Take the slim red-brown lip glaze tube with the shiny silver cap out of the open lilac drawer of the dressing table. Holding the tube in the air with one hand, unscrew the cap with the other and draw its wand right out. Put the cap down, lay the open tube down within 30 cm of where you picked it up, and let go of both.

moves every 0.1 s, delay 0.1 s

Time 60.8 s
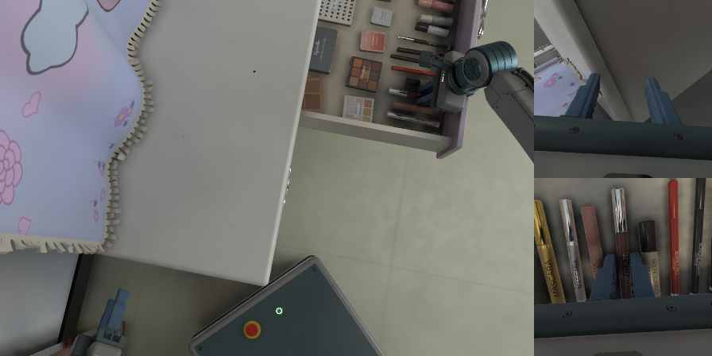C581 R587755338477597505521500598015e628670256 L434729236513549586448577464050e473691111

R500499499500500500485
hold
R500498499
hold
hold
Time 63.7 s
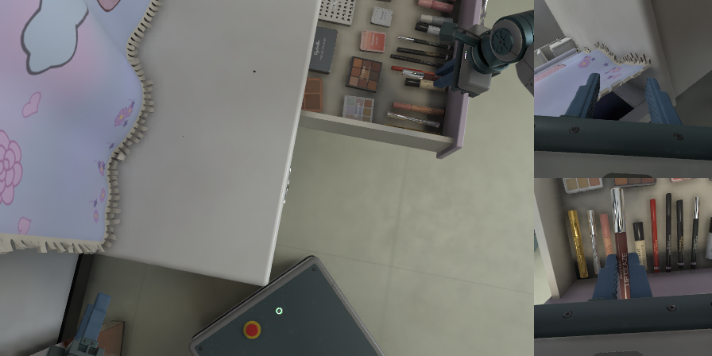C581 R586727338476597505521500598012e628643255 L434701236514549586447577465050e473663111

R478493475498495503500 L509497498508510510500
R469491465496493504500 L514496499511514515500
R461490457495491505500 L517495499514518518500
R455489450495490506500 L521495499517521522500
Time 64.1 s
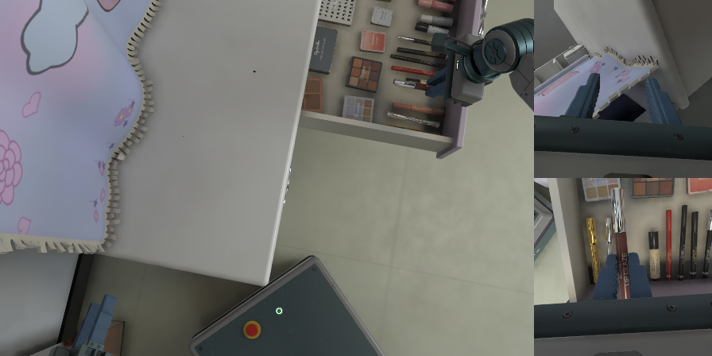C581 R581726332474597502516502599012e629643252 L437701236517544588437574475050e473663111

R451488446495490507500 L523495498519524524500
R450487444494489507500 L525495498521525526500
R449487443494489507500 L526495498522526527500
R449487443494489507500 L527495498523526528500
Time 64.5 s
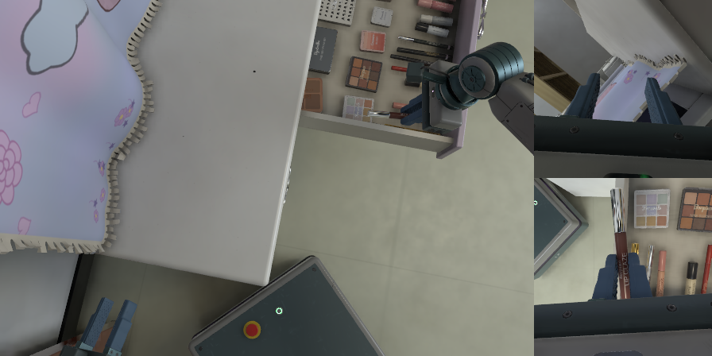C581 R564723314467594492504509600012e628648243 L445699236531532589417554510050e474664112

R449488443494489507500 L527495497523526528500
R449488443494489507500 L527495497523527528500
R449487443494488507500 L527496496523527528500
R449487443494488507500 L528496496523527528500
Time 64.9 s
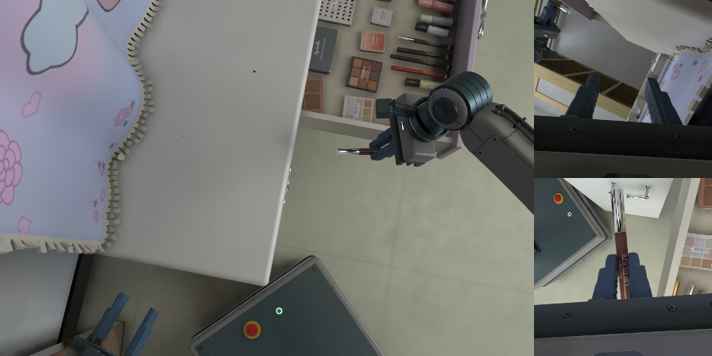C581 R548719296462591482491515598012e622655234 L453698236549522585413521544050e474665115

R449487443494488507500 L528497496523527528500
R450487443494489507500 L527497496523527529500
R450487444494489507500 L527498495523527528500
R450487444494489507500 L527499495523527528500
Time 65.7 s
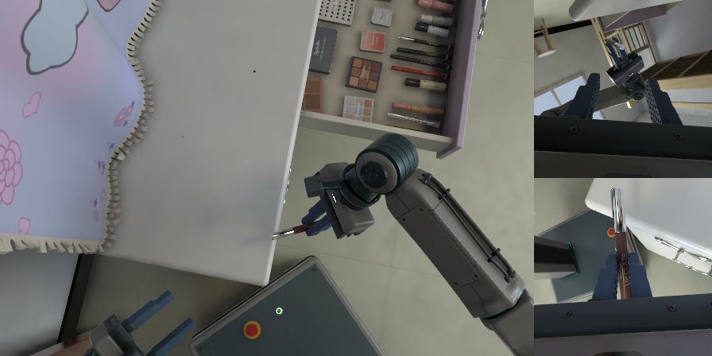C581 R516712261456581462464524590012e592668208 L470698233577526558462446575050e478669128

R455487448495490506500 L523500495520526526500
R460488454495491505500 L520500496518522522500
R467490461496492505500 L516500496515519519500
R475493471497494504500 L512500497511514514500
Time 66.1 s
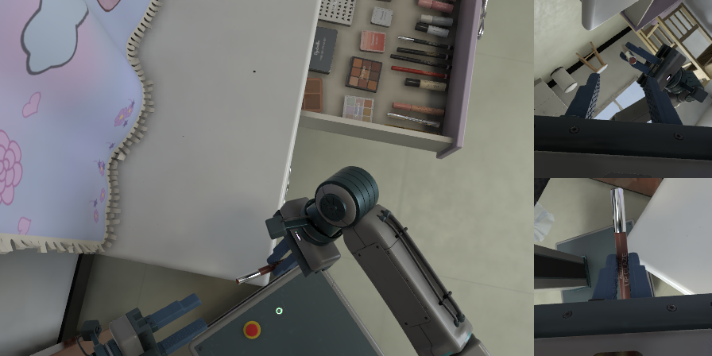C581 R503709245456576453454526585012e574669194 L477698232582537543499425566050e483669134

R483495479498496503500 L509500498508510510500
R490496488
L504499499
hold
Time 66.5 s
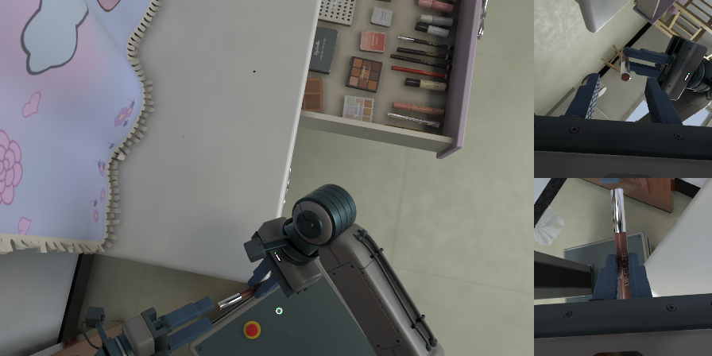C581 R497708239456574449449526582012e568668190 L480698231582543538514420559050e486669137

R500499499 L501499499
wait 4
R500500500 L501499500
hold
hold
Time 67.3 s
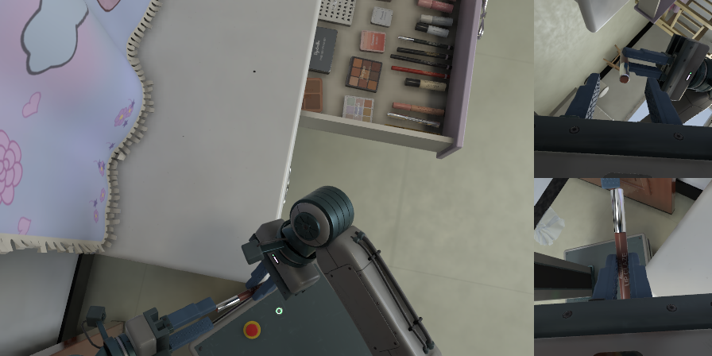C581 R497708239456574449449526582012e568668190 L480698232582543538515420559050e487669137

hold
R501499499 L503500500500500500478
L505501501
L508503503
L511504505
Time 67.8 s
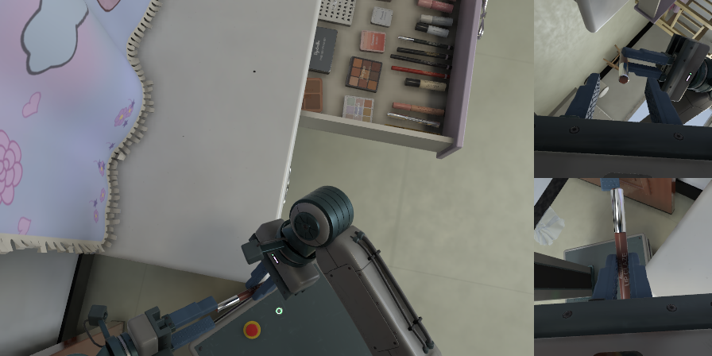C581 R497708239456574449449526582012e568668190 L481699232582543538515420559050e487669137

L514505506
L515506507
L512505506
L509504504
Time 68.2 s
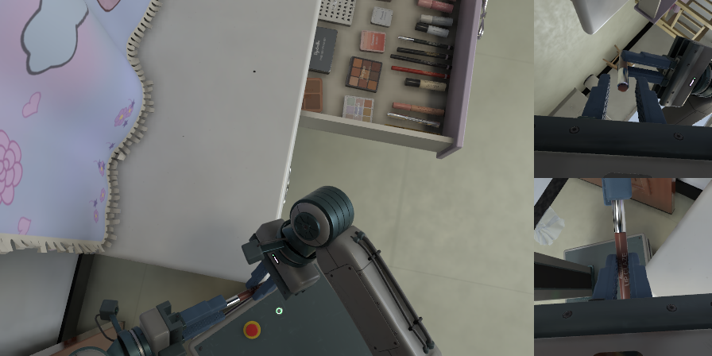C581 R497708239456574449449526582012e568668190 L485701234582543538515420559028e492668140

L505502502
hold
hold
L501499499500501500472
hold
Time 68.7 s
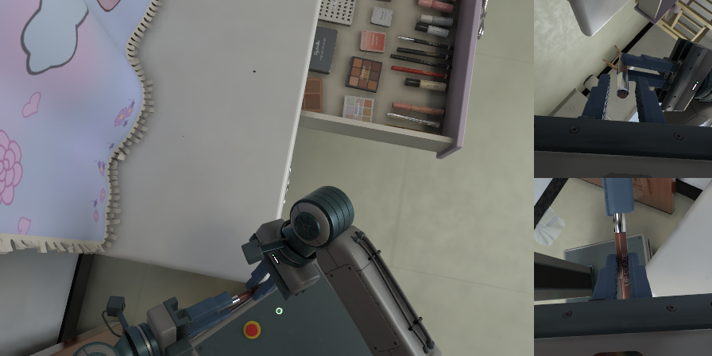C581 R497708239456574449449526582012e568668190 L487702235582543537515420559028e493668141

hold
hold
hold
hold
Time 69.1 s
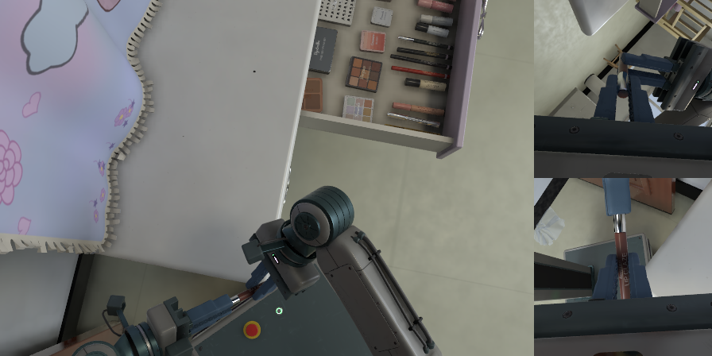C581 R497708239456574449449526582012e568668190 L487702235582543537515420559012e493668141

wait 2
L500499500482490492500
L500499500464481484500
L500499500449473477500
L500499499442470474500
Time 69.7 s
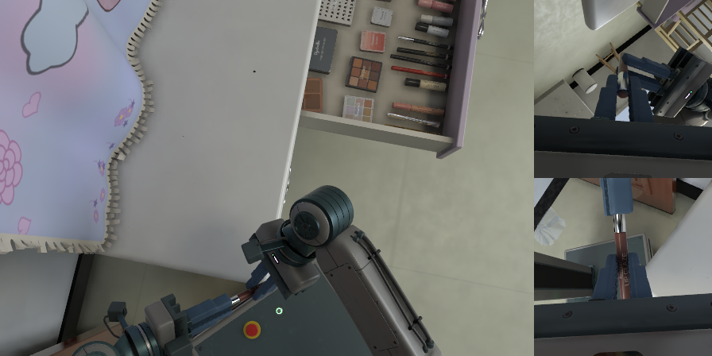C581 R497708239456573449449527582012e568668190 L487702235582543537496440580012e493668141

L500499499440469473500
L500499499440469473500
L500499499440469473500
L500499499439469473500
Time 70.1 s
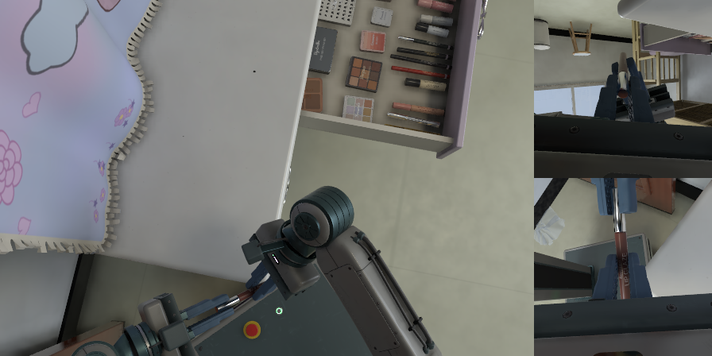C581 R497708239456574449449526582012e568668190 L487701235582543537457505590012e493668141

L500499499439469473500
L500499499439469473500
L500499499439469473500
L501499498439469473500
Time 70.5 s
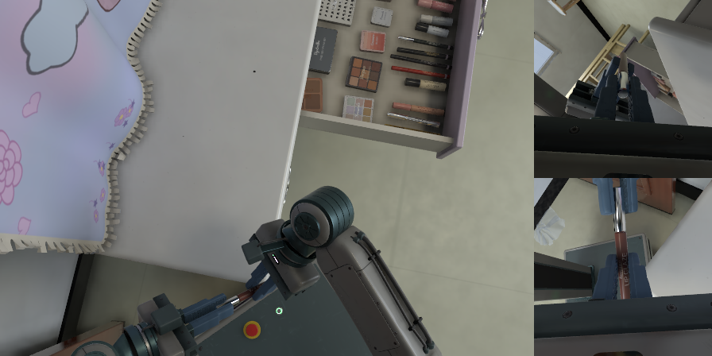C581 R497708239456574449449526582012e568668190 L486701235582543537444568547012e493668141

L501499498439469473500
L501499498439469473500
L500499499440469472500
L500498499440469472500
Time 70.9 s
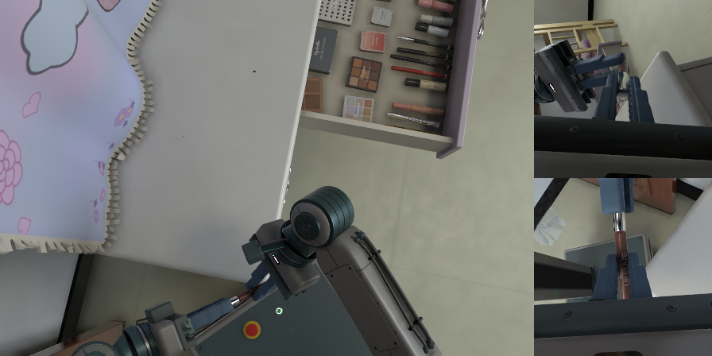C581 R497708239456573449449526582012e568668190 L486701235582543537464590475012e493668141

L500498499440469472500
L500498499439469472500
L501498498439469472500
L501498498439469472500
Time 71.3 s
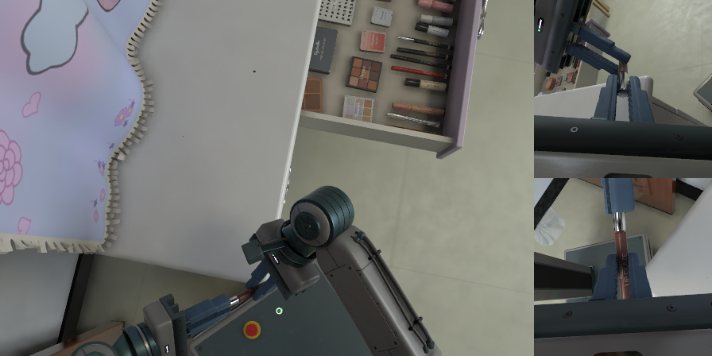C581 R497708239456573449449526582012e568668190 L486701235582543537506558419012e493668141

L501498498440469472500
R500500500 L501498499440469472500
L500498499440469472500
L500498499440469472500
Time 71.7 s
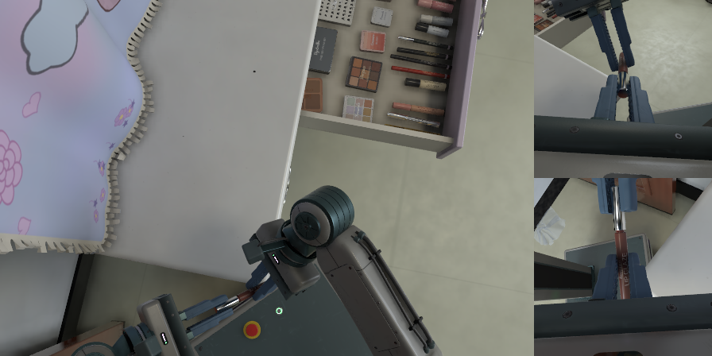C581 R497708239456573449449526582012e568668190 L486701235582543537545491411012e493668141

L500498499440468472500
L500498499440468472500
L501498499440468472500
L500498499443470473510
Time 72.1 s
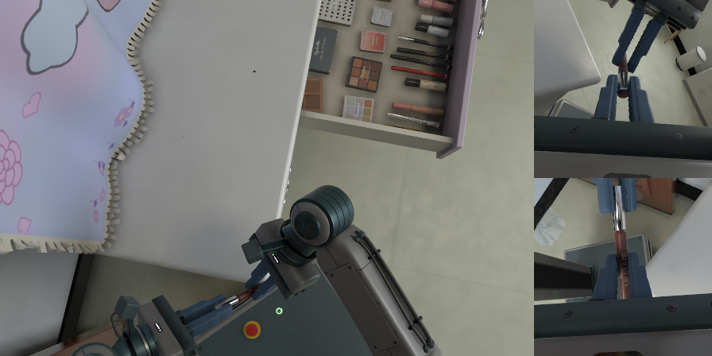C581 R497708239456573449449526582012e568668190 L486701234582543537557430457012e493668141

L500498499458478480500
hold
L500499499489495495500
hold
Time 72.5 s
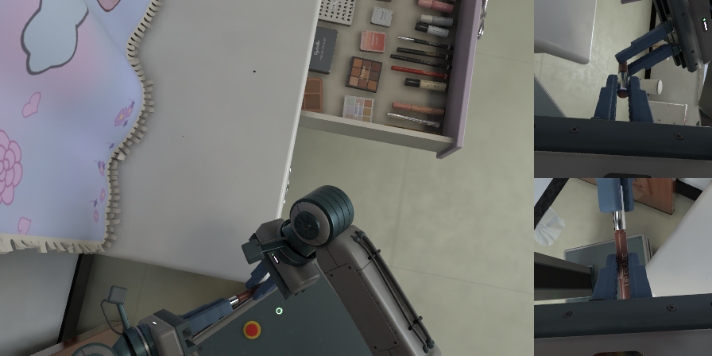C581 R497708239456574449449526582012e568668190 L486701234582543537548412496022e493668141

hold
L501499499503501501500
L501499499518509508500
L501499499536518516500
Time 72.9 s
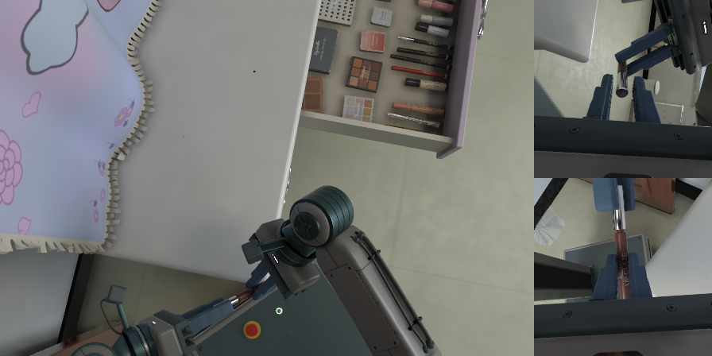C581 R497708239456574449449526582012e568668190 L486701234582543537549413492022e493668141

L501499500550526522500
L500499500556529525500
L500499500558530526500
L500499499559531527500
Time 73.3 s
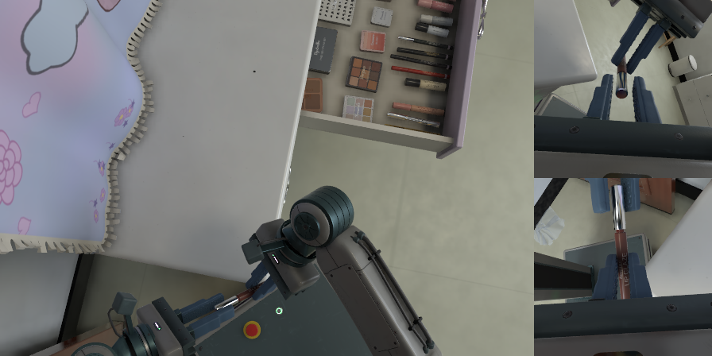C581 R497708239456574449449526582012e568668190 L486701234583542537556447436022e493668141

L501499499560531527500
L501499499557530526500
L501499499542522519500
L500499499525513511500
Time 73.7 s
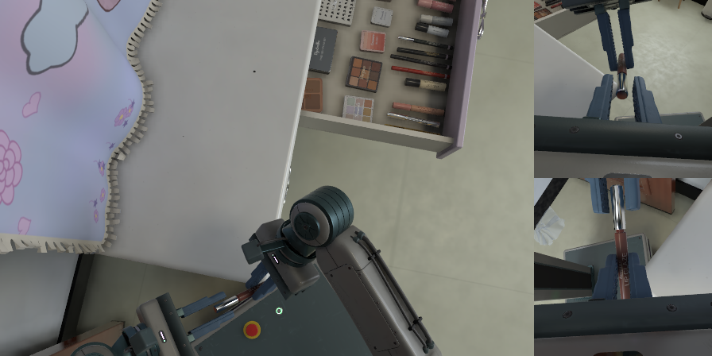C581 R497708239456574449449526582012e568668190 L486701234583543537536510407022e493668141

hold
L500499499504502502478
hold
L501499499500500500500
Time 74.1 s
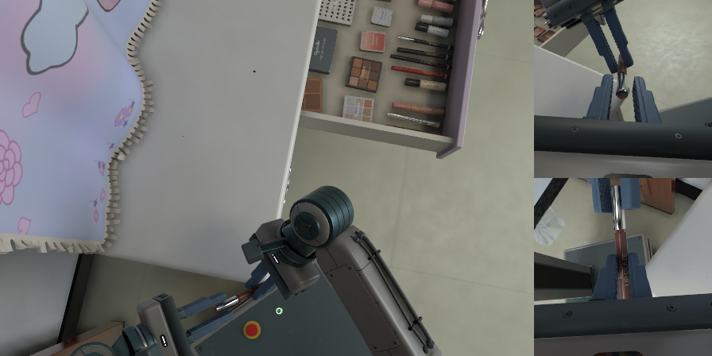C581 R497708239456574449449526582012e568668190 L486701234583543537531520407022e493668141

hold
hold
R500499500500500500500
L500499499497498499500
L500499499482491492500
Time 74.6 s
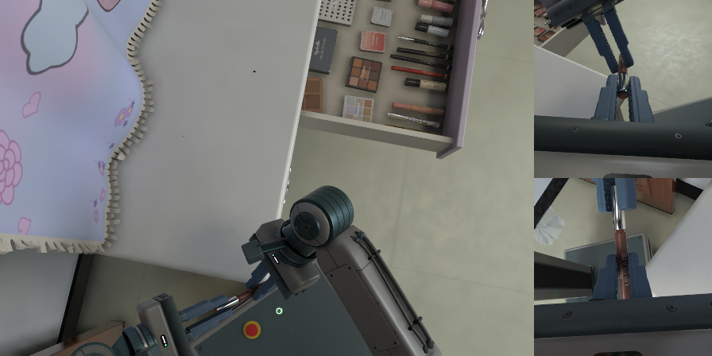C581 R497708239456574449449526582012e568668190 L486701234583542537531520407012e493668141

L500499499465482484500
L500499499451475478500
L500499499444471475500
L499498498441470473500
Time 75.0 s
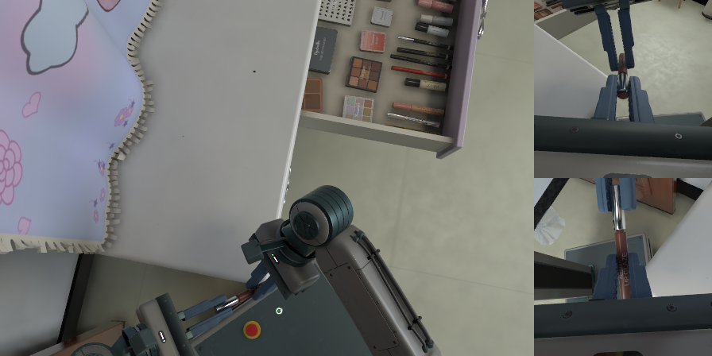C581 R497708239456574448449526582012e568668190 L486701234582542537549481415012e493668141

L499498498440469473500
L499498498440469473500
L499499498443471474500
L500499498458479481500
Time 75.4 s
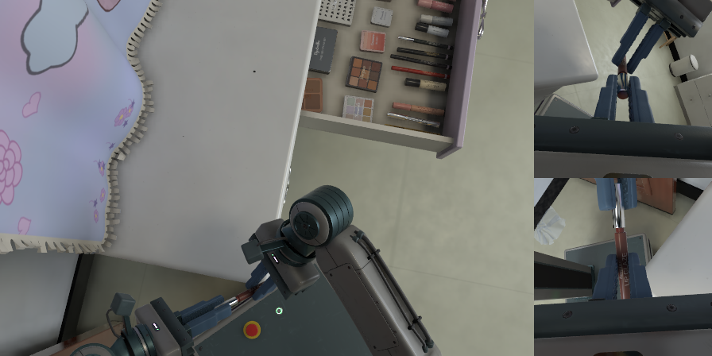C581 R497708239456573448448526582012e568668190 L485701234582543538555424465012e492668140

L501499498476488489500
hold
hold
hold
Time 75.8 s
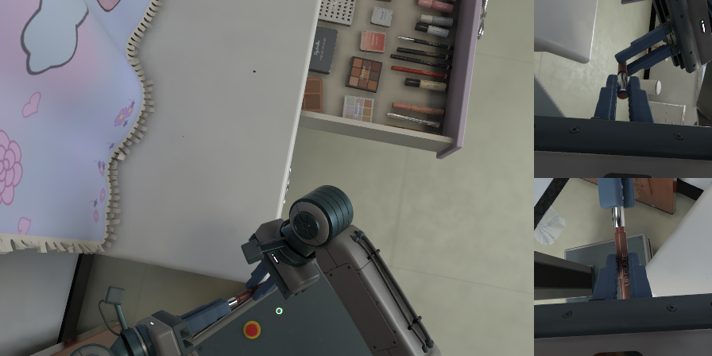C581 R497708239456573448448526581012e568668190 L485701234582543538548412496012e492668140

hold
L497497497
L493495495501501500500
L486491492502502501500
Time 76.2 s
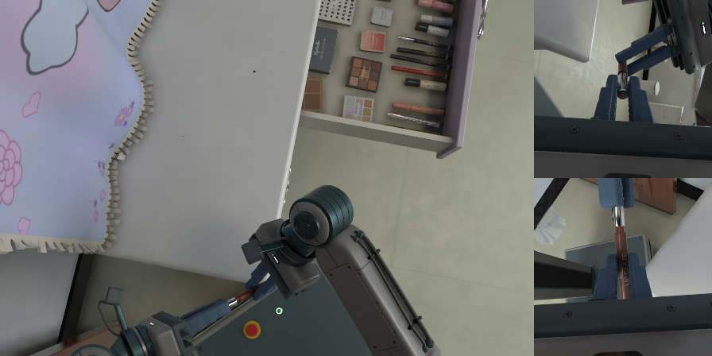C581 R497708239456573448448526581012e568668190 L485701234582543538547412497012e492668140

L479488489504503502500
L472484486505503502500
L467482483506503502500
L465481483507504503500
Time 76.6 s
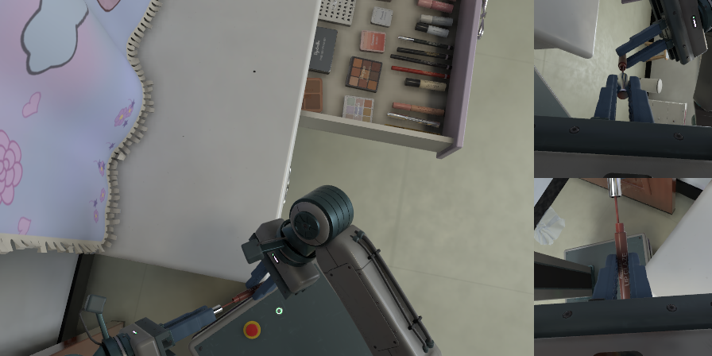C581 R497708239456574449449526582012e568668190 L477697230582543538549413492012e483669135

R501499500 L466482485509504504500
R504500503501501499500 L470489495515500507500
R508501508501502499500 L476498509522496511500
R515502517502503498500 L484509525531491516500
